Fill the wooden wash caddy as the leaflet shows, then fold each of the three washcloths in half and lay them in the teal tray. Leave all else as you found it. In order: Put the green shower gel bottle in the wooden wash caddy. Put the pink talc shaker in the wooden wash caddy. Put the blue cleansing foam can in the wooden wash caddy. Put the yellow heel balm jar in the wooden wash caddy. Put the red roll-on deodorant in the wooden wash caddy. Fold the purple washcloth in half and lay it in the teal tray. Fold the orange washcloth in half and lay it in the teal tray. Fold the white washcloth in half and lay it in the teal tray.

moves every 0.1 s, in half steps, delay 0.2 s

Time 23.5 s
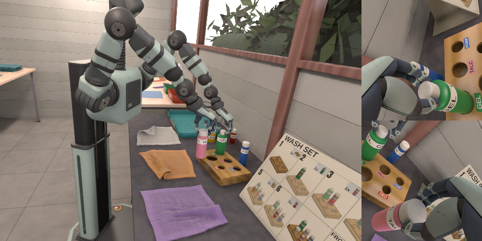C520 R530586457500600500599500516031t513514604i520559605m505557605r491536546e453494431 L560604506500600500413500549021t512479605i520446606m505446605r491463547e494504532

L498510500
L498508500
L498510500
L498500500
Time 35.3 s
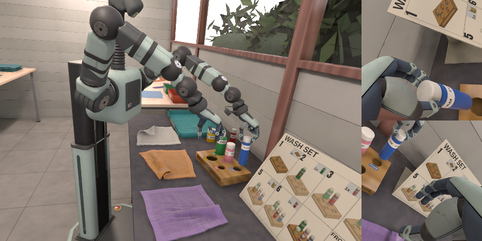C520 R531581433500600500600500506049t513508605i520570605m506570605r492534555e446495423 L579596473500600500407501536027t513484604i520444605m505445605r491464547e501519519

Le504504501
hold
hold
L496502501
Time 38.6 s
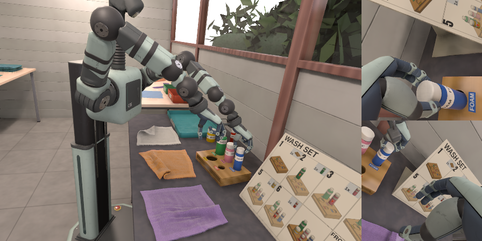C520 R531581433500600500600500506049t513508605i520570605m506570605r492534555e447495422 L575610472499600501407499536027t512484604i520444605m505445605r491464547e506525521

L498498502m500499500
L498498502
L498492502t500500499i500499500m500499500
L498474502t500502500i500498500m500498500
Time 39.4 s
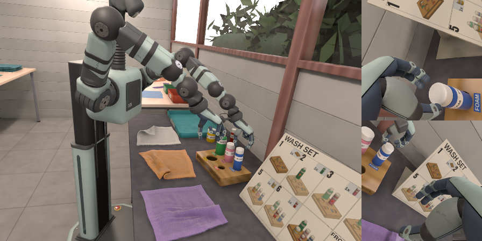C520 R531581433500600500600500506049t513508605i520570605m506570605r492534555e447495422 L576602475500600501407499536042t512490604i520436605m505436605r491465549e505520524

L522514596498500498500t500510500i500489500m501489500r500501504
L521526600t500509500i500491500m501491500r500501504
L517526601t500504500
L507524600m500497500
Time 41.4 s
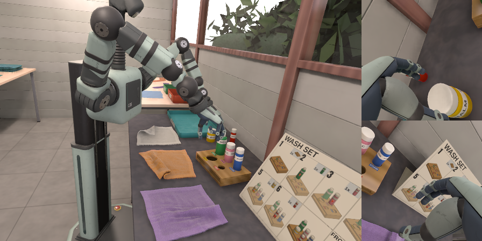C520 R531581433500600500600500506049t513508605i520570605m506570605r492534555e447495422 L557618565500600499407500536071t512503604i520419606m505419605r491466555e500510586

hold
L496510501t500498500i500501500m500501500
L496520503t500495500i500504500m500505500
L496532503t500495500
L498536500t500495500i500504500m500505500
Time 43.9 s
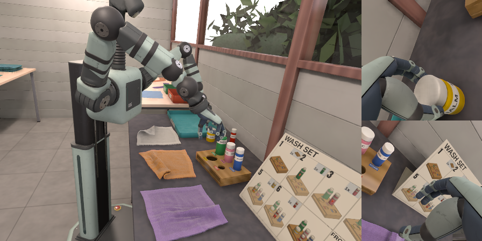C520 R531581433500600500600500506049t513508605i520570605m506570605r492534555e447495422 L557625565499600500407500536043t512491604i521436605m506436605r491466551e504515587

L460440428502510500500e463448466
L459446424500510500500i498512498r500499498e465454464
L460454420500514500500
L462464418500516500500
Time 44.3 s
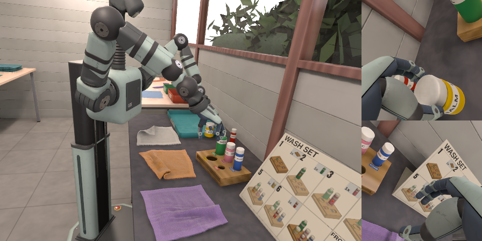C520 R531581433500600500600500506049t513508605i520570605m506570605r492534555e447495422 L551613554500600500408500540043t512491604i521436605m506436605r491465549e497505581

L463472411500520500500
L464480409500522500500
L466484407500522500500
L468488406500522500500
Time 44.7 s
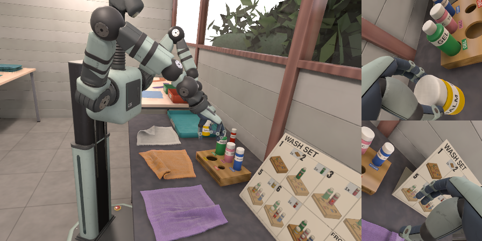C520 R531581433500600500600500506049t513508605i520570605m506570605r492534555e447495422 L542604533500600500415500553043t512491604i520436605m506436605r491465547e491496567

L468488404500524500500
L470488406498524500500
L478494404498524500500t503478497r500499500
L495502409500524500500
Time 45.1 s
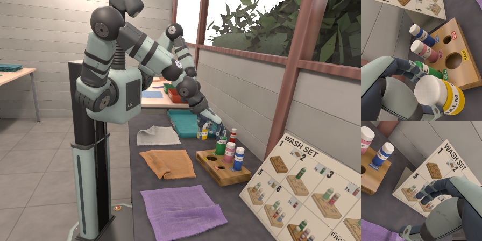C520 R531581433500600500600500506049t513508605i520570605m506570605r492534555e447495422 L536601515500600501424500565043t512491604i520436605m506436605r491465547e490494558

L529518427500522500500
L562534450498518500500
L570544472498514500500
L561546486500510498500
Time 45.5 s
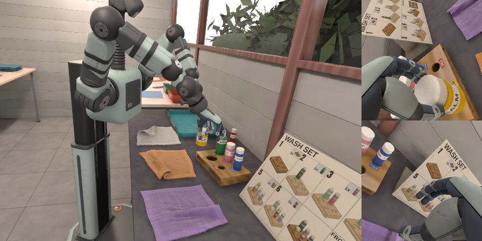C520 R531581433500600500600500506049t513508605i520570605m506570605r492534555e447495422 L538602494500600501438499578043t513491604i520436605m506436605r491464547e497501546

L535540493
L512532498
L502518500
hold
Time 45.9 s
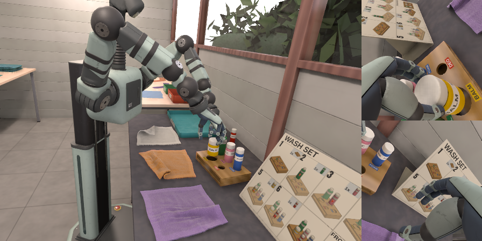C520 R531581433500600500600500506049t513508605i520570605m506570605r492534555e447495422 L549612491500600501443500582043t513491604i520436605m506436605r491464547e505510543

L498500502
hold
hold
L494502503498500498500
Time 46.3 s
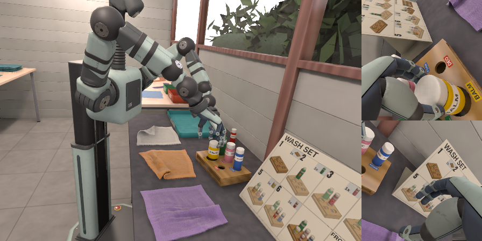C520 R531581433500600500600500506049t513508605i520570605m506570605r492534555e447495422 L550613491500600500443500582043t513491604i520436605m506436605r491464547e506510543

L491506506495502497500
L489506506495500495500
L493508505t501477496m499511498
L496510503
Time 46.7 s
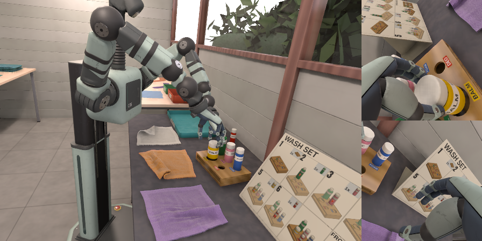C520 R531581433500600500600500506049t513508605i520570605m506570605r492534555e447495422 L549614491502600499443502582043t513491604i520436605m506436605r491464547e506510544

L498512500
L498510500
L498510500
L498510500
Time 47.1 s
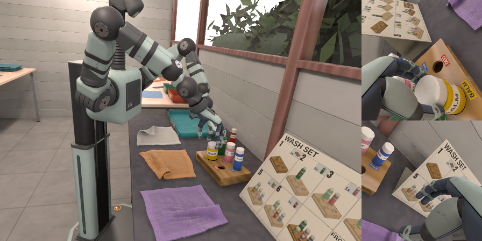C520 R531581433500600500600500506049t513508605i520570605m506570605r492534555e447495422 L548616492503600498443504582043t513491604i520436605m505436605r491464547e507511544

L498510500
L498510500
L498510500
L498510500
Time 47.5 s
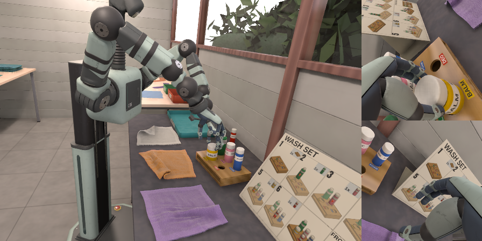C520 R531581433500600500600500506049t513508605i520570605m506570605r492534555e447495422 L548618492503600498443504582043t513491604i520436605m505436605r491464547e508513543

L498510502t500477496
L498512502
L498510500
L498510500
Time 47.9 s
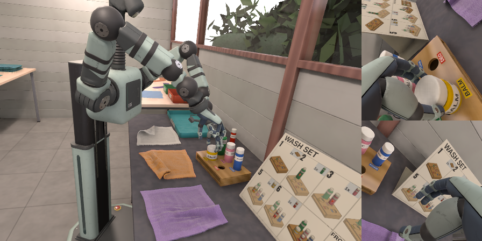C520 R531581433500600500600500506049t513508605i520570605m506570605r492534555e447495422 L548620492503600498443504582043t513491604i520436605m505436605r491464547e509515543

L498510500
L498510500
L498510500
L498510500
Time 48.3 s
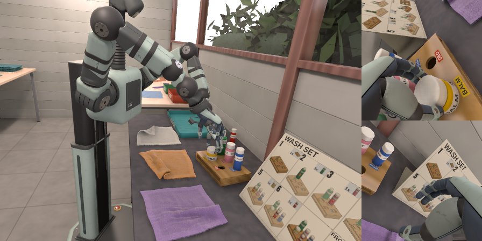C520 R531581433500600500600500506049t513508605i520570605m506570605r492534555e447495422 L548622492503600498443504582043t512491604i520436605m505436605r491464547e510516542

L498500500
L498500502
hold
hold
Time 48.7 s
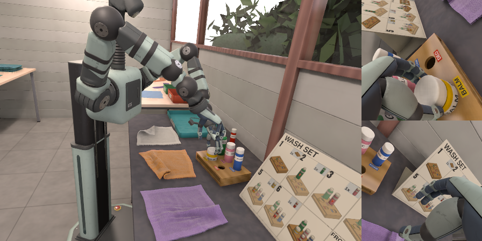C520 R531581433500600500600500506049t513508605i520570605m506570605r492534555e447495422 L548623492503600498443503582043t512491604i520436605m504436605r491464547e510516542

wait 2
L498500502t501481497i499510498m501510497
Lt500492500i499504500m500504499
L498498500t500501500i500499500m499500500
Lm499499500
L498496500i500499500m500499500
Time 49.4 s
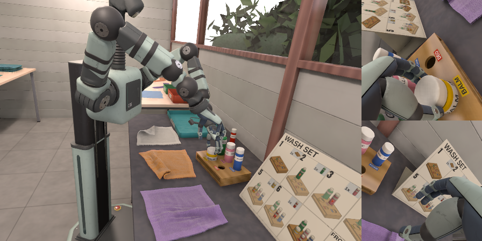C520 R531581433500600500600500506049t513508605i520570605m506570605r492534555e447495422 L548623492503600498443503582044t512492604i520436605m505436605r491464547e510516542

L498494500t500499500i500499500m500499500
L498476500t500502500i500498500m500498500
L498454502t500505500i500493500m500492500r500501502
L501428506t501507500i500491500m501490500r500501504
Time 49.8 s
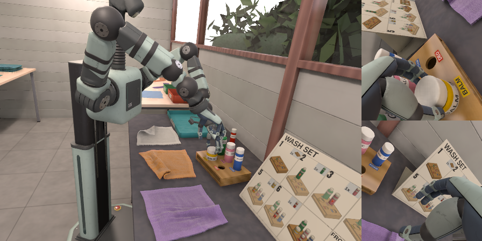C520 R531581433500600500600500506049t513508605i520570605m506570605r492534555e447495422 L548622492503600498443504582047t512493604i520434605m504434606r491464547e510515542

L505412513500498500500t501503500m501493500r500501504
L514414532500494500500t501500500r500501505
L528426552500492500500t500498500r500501504
L539446568500488502500r500501503
